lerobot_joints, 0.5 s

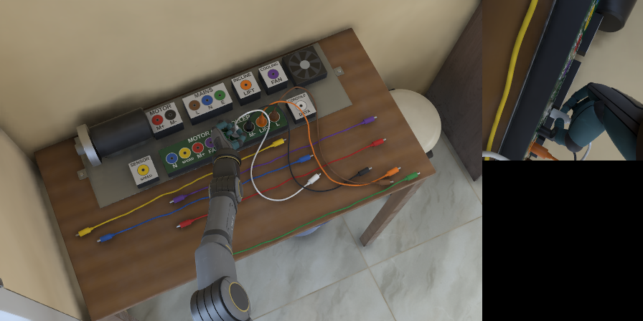R joints -16 64 -37 76 27 -17 -59, 711 -165 53, 39 -81 -44, 91 41 3, 1, tips 15 29 90, 16 48 91, 6 37 53. Torso joints 493. Base. Camera 153 65 1424, 32 -14 -94, -41 -91 -1
{"j1.pos": -16.4, "j2.pos": 63.8, "j3.pos": -36.9, "j4.pos": 75.9, "j5.pos": 26.7, "j6.pos": -17.1, "j7.pos": -59.2, "grip.pos": 1, "thumb_x.pos": 14.5, "thumb_y.pos": 29.0, "thumb_z.pos": 89.7, "index_x.pos": 15.5, "index_y.pos": 47.5, "index_z.pos": 91.0, "middle_x.pos": 5.7, "middle_y.pos": 37.2, "middle_z.pos": 53.2, "t1.pos": 492.7, "forward.pos": 0.0, "left.pos": 0.0, "turn_left.pos": 0.0}

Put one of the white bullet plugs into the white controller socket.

{"j1.pos": -14.4, "j2.pos": 65.7, "j3.pos": -33.8, "j4.pos": 76.7, "j5.pos": 26.5, "j6.pos": -24.7, "j7.pos": -55.8, "grip.pos": 0, "thumb_x.pos": 20.5, "thumb_y.pos": 56.8, "thumb_z.pos": 69.8, "index_x.pos": 22.5, "index_y.pos": 22.5, "index_z.pos": 69.0, "middle_x.pos": 5.7, "middle_y.pos": 38.2, "middle_z.pos": 53.2, "t1.pos": 492.4, "forward.pos": 0.1, "left.pos": -0.1, "turn_left.pos": 0.0}
